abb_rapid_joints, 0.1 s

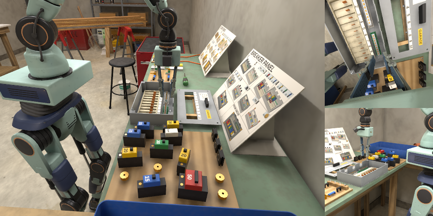R joints -30 29 -16 115 13 37 87, 453 121 123, 1 0 -100, 99 15 1, 28. Torso joints 451. Base. Camera 580 -583 486, -17 83 -53, 98 21 1
MoveAbsJ [-29.6,29.0,-16.3,114.8,12.8,37.4,86.6], vmax, fine, tool0;
g_MoveTo 27.7;
Set_torso [451.2];
Set_base [0.0,0.0,0.0];

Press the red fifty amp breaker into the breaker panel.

MoveAbsJ [-23.2,28.8,-17.2,112.2,12.9,40.7,80.7], vmax, fine, tool0;
g_MoveTo 57.8;
